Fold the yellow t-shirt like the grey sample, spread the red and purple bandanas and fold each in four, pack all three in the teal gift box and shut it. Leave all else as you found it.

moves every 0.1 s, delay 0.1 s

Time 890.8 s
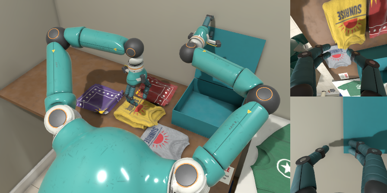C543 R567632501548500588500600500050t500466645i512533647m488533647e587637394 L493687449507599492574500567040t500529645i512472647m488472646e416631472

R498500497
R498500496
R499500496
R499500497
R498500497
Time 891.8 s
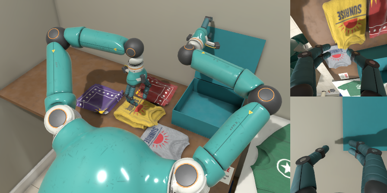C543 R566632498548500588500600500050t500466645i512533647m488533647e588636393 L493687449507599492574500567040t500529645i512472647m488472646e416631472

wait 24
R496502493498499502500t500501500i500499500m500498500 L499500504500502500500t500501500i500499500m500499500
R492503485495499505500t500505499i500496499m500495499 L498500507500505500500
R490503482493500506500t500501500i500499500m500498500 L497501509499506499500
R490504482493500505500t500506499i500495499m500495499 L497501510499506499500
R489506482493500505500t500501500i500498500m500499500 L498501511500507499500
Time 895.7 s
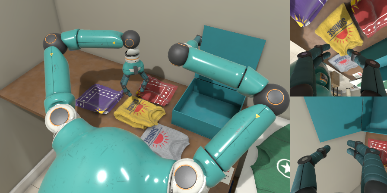C543 R549644470540548578467587464042t500470646i512529647m488529646e588629386 L489690466506599486595499531042t500530645i512471647m488471646e410639475

R483515481493506513500 L497503512499512499500
R480517481493507514500 L497503512500511498500e498501500
R478519482492507515500 L497504511500512498500
R476520483492507515500 L497504511500512498500
R475522484493508515500e491499510 L496505512500512499500
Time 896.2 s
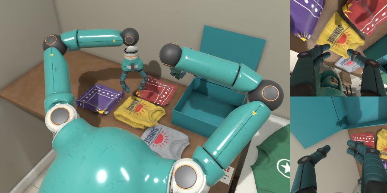C543 R538654459533567566442570458042t500470646i512529647m488529646e585628389 L487691472505598483600496508042t500530645i512471647m488471646e409641475

R473523485493508515500 L497505512501512498500
R473522486492507515500 L497506511501512498500
R473523488492507515500 L496506511500512498500
R473523491493508516500 L497506511500512498500
R474522493493508516500 L497507511501512498500
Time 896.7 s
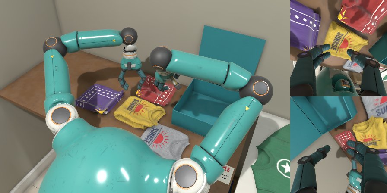C543 R523667451520583552419544460042t500470646i512529647m488529646e581630396 L485694478505598483599493485042t500530645i512471647m488471646e409644476

R476521495492508515500 L497507510501513498500
R476521497493510512500 L497507508501513497500
R476520499494512509500 L498507507500512497500
R475519501495514506500 L498508506500512498500
R474519502495515505500e474500518 L499508505501512498500
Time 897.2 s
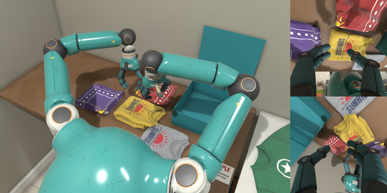C543 R509678449509592538405519474042t500470646i512529647m488529646e575635404 L483698483505598483592489462042t500530645i512471647m488471646e407647477

R472519503495516505500e473500517 L499507503501511498500
R472518504495516505500 L499506501500509499500
R472517505494515505500 L500506501500505499500
R473517506495515505500 L500506500e498498499
R474517507495515505500 L500506500
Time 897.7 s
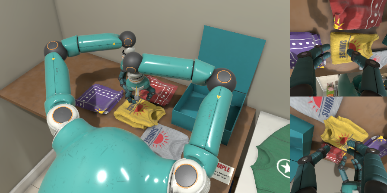C543 R494689451510596525400509502042t500470646i512529647m488529646e560636414 L483702484505598483585487448042t500530645i512471647m488471646e407650478

R476516507495514504500 L500505500
R478516507495514504500 L500505500
R480515508496514504500 L500505500
R482514508497512503500 L500505500
R484513508497510501500 L500505500
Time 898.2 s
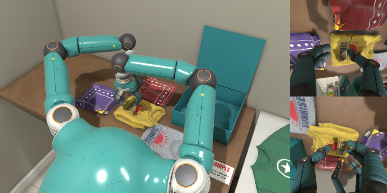C543 R481697455508599514404504528042t500470646i512529647m488529646e547642421 L483705484505598483585487448042t500530645i512471647m488471646e407650478

R486512508498509500500 L500505500
R487512508499508498500 L500505500
R488512507499507498500 L500504500
R488511506499507498500 L500504500
R490510506499507498500 L500504500
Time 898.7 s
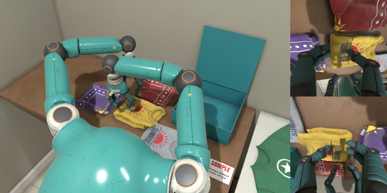C543 R474704459511599509410507543042t500470646i512529647m488529646e536646424 L483707484505598483585487448042t500530645i512471647m488471646e407651478

R490509506499506498500 L500503500
R491509506499506498500 L500503500
R492508505500505498500e485502500 L500503500
R495505503500503499500e491499499
hold
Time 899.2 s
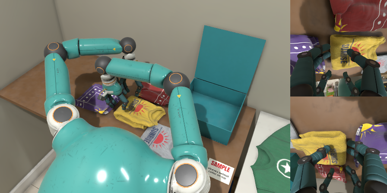C543 R469709462516599505416511553042t500470646i512529647m488529646e526649425 L483709485505598483585487448042t500530645i512471647m488471646e407651478

hold
hold
R500502500 L500502500
R500504500 L499505500
R500506500 L499507500
R500508500 L499507500
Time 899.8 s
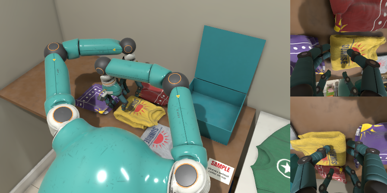C543 R469710462516599505416511553042t500470646i512529647m488529646e525649425 L483710484505598483585487448042t500530645i512471647m488471646e407652478

R500509500 L500507500
R500509500 L500508501
R500509501500499499500 L499509501
R500509501 L499509500
R500508501 L499508500500499500500
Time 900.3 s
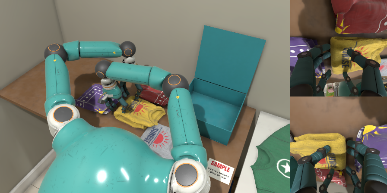C543 R469715462517598505416512552042t500470646i512529647m488529646e525652426 L483715485505598483585487448042t500530645i512471647m488471646e407654479

R500507500 L500507500
R500506500 L500506501
R500505500 L499505500
R500503500 L499503500
hold
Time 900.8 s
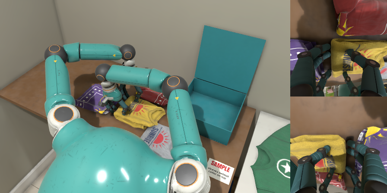C543 R469718462517598505416512552042t500470646i512529647m488529646e525654426 L482718485505598483585487449042t500530645i512471647m488471646e406655479

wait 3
R500501500 L500501500
R500502500 L501502500
R500503500 L501503499
R501503500 L500503499
R501503500 L500504499
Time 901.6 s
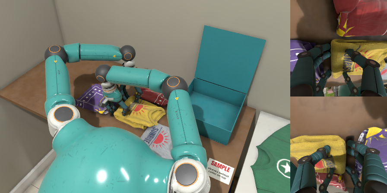C543 R469719462517598505416512552042t500470646i512529647m488529646e525654426 L482719485505598483585487449042t500530645i512471647m488471646e406655479

R501503500 L500504500
R500503500 L500504499
hold
hold
Rt500502500i500498500m500499500 Lt500499500i500500501m500501500
